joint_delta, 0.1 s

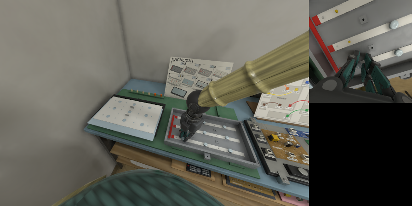R joints 149 6 45 133 -46 -36 102, 448 43 43, 0 0 -100, -40 -92 0, 17. Torso joints 487. Base. Head 30 42. Camera 122 41 522, 64 37 -67, 50 -87 0

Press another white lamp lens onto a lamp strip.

R504497500501501499501510 T499 B500500500
